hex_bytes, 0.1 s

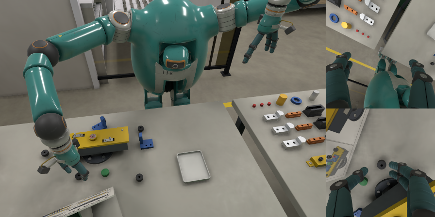R -281 647 345, 0 100 0, -84 0 54, 47, tips 0 -38 146, 12 26 147, -12 27 147. L 369 396 702, 0 100 -1, -81 -1 -59, 126, tips 0 75 145, 12 -74 147, -12 -74 147. Base. Camera 1548, 1 70 71, 100 -2 0

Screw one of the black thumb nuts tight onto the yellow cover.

800800800800800800B7B8007EE7FA8007F27F9800800800800800800800800800000800800800800800800800800800800800800
